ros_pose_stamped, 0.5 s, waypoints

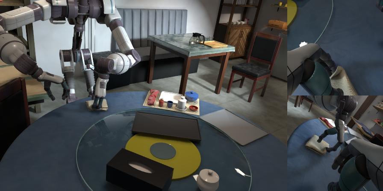R 742 -350 140, 3 14 -99, 20 97 15, 36, tips 21 30 153, 30 86 154, 6 86 154. L 712 -127 53, -43 -14 -89, -90 18 41, 46, tips 22 -25 153, 29 -92 154, 6 -91 154. Base. Camera 2048 -608 794, -76 48 -43, 49 86 9
right_pose: {position: {x: 0.7421, y: -0.3500, z: 0.1399}, orientation: {x: 0.102, y: 0.992, z: 0.073, w: 0.006}}
right_gripper: {position: 0.0357}
right_thumb: {thumb_x: 0.0207, thumb_y: 0.0301, thumb_z: 0.1530}
right_index: {index_x: 0.0301, index_y: 0.0864, index_z: 0.1542}
right_middle: {middle_x: 0.0059, middle_y: 0.0860, middle_z: 0.1541}
left_pose: {position: {x: 0.7116, y: -0.1269, z: 0.0529}, orientation: {x: 0.634, y: -0.737, z: -0.091, w: 0.214}}
left_gripper: {position: 0.0457}
left_thumb: {thumb_x: 0.0216, thumb_y: -0.0252, thumb_z: 0.1530}
left_index: {index_x: 0.0294, index_y: -0.0917, index_z: 0.1540}
left_middle: {middle_x: 0.0059, middle_y: -0.0909, middle_z: 0.1542}
base: {forward: 0.0000, left: 0.0000, turn_left: 0.000}

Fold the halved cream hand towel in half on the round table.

right_pose: {position: {x: 0.7412, y: -0.3495, z: 0.1395}, orientation: {x: 0.102, y: 0.992, z: 0.073, w: 0.006}}
right_gripper: {position: 0.0360}
right_thumb: {thumb_x: 0.0209, thumb_y: 0.0298, thumb_z: 0.1530}
right_middle: {middle_x: 0.0059, middle_y: 0.0862, middle_z: 0.1542}
left_pose: {position: {x: 0.7096, y: -0.1143, z: 0.0509}, orientation: {x: 0.635, y: -0.737, z: -0.092, w: 0.214}}
left_gripper: {position: 0.0451}
left_thumb: {thumb_x: 0.0218, thumb_y: -0.0247, thumb_z: 0.1528}
left_index: {index_x: 0.0297, index_y: -0.0912, index_z: 0.1549}
left_middle: {middle_x: 0.0060, middle_y: -0.0913, middle_z: 0.1543}
base: {forward: -0.0001, left: -0.0002, turn_left: 0.000}
